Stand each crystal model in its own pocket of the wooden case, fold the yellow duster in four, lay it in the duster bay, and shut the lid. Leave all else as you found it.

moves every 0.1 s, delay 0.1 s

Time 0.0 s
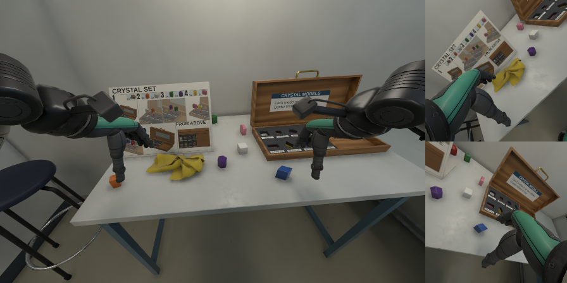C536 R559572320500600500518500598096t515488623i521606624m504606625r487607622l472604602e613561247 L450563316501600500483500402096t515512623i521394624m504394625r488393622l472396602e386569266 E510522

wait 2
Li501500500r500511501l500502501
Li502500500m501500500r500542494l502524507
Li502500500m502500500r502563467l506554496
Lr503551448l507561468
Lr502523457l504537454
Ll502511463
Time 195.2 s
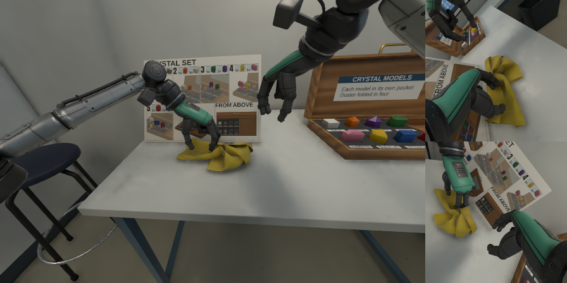C531 R536538335500600500467500594039t515520624i524574625m506574625r490540566l478539560e593540266 L488564344502600500400502501044t515483624i524424626m506424625r490460566l478461559e414536283 E506505

L500509502
L500508501
L500504500
hold
L500501500
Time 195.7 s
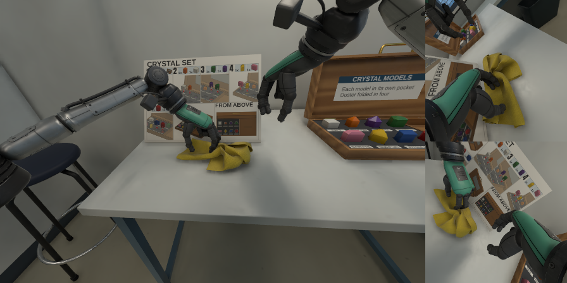C531 R536538335500600500467501594039t515520624i524574625m506574625r490540566l478539560e593540266 L488567344501600500400501501044t515483624i524424626m506424625r490460566l478461559e414537284 E506505

hold
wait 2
Li499500500
L500501499
L500502499
L499503500
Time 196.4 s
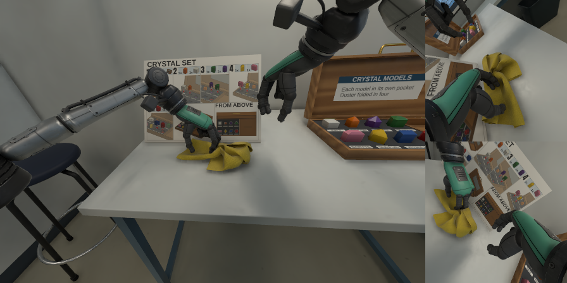C531 R536538335500600500467500594039t515520624i524574625m506574625r490540566l478539560e593540266 L488567344501600500400501501044t515483624i523424626m506424625r490460566l478461559e414537284 E506505

hold
Li500500499
L500502500
Li501500500
hold
Lt500497500i500503500m500503500
Lt500494499i500501500
Lt501487498i499505500m500506499r500500497l501500498
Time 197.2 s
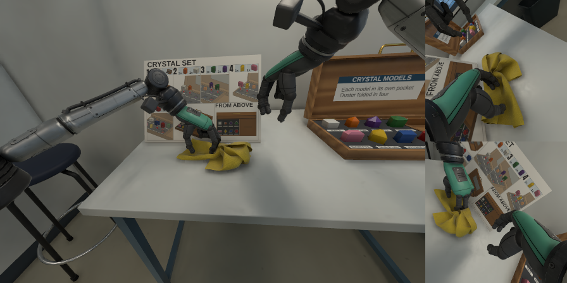C531 R536538336500600500467500594039t515520624i524574625m506574625r490540566l478539560e593540266 L488568345501600500400501501042t515482624i524424625m506425625r490460566l478461559e414537284 E506505

Lt501481496i499509499m500508498
L499500500t501484497m500508498r500500497l501500497
Lt501488497i500508498m500507498r500500497
L500501500t501493498i500506499m500506499r500500497l500500498
Lt500495499i500505499m500505499r500500497l500500498
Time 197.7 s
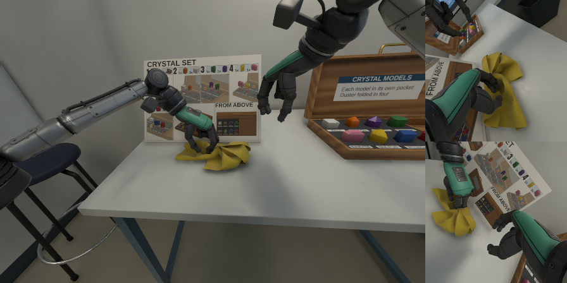C531 R536538335500600500467501594039t515520624i524574625m506574625r490540566l478539560e593540266 L488568345501600500400501501011t517461620i523435623m506436623r490460562l479461556e414537284 E506505

Li500504500m500504500r500500497l500499498
Lt499501502i500501501m500501501l500499498
Lt499505502r500499497l500499498
Lt499506502m500499501l500499498
L500501500t500505502i500499501m500500501
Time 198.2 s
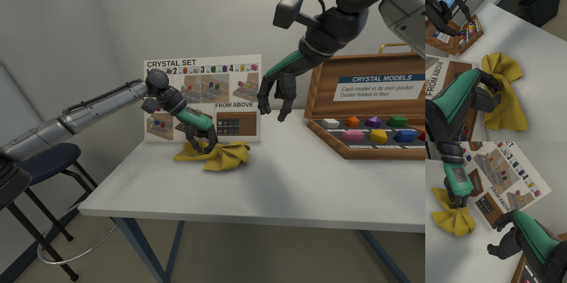C531 R536538335500600500467500594039t515520624i524574625m506574625r490540566l478539560e593540266 L488568345501600500400501501005t516459621i523438624m506440623r490460558l479459553e414537284 E506505

Lt500504502m500499501r499499500l501500500
Lt500504501i501498501r499499502l500501502
Lt500502501m500499501r500500503l500501503
Lt500502501m500499501l500500502
Lt500502501m500498501r500501503l501500502
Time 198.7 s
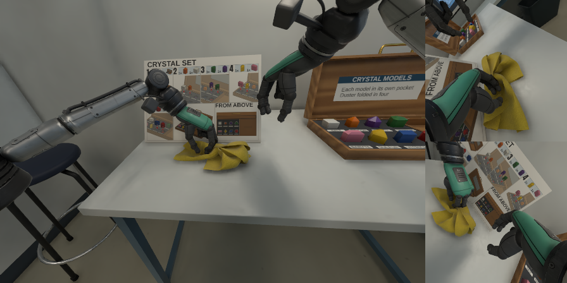C531 R536538335500600500467500594039t515520624i524574625m506574625r490540566l478539560e593540266 L488568345501600500400501501013t515466624i523438624m506439624r490459560l478460554e414538284 E506505

Li500500501m500499501r500501506l501501505
L500501499t500495499m500501500r500501505
Lt501488496i500503499m500504498r500500501l500500501
Lt501485495i499505498m500506498r500500497l500500497
Lt501487495i499505498m500506498
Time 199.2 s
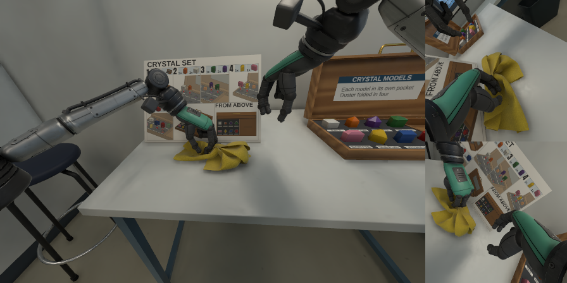C531 R536538335500600500467500594039t515520624i524574625m506574625r490540566l478539560e593540266 L488568344501600500400501501004t516460622i523441624m506441623r490460564l479460558e414537284 E506505

Li499504499r500500497l501499498
Lt501491497m500504499r500500497l501499498
Li500505499l501499498
Lt501490497m499505499r500500497l500500498
Lt501490496m499505498l500500498
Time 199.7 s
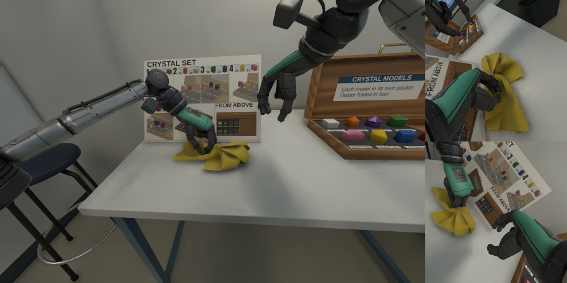C531 R536538335500600500467500594039t515520624i524574625m506574625r490540566l478539560e593540266 L488568344501600500400501501000t516458622i523442624m506443624r490460559l479459554e414538284 E506505

Lt501489496i499506498m499506498r500499498l500500498
R498502501t500499500i500501500m500501500 L500499500l500499498
R494509502 L500494500r500499499
R488520505t500499500 L500487499r499499499
R482531508501499501500i500501500 L500476498
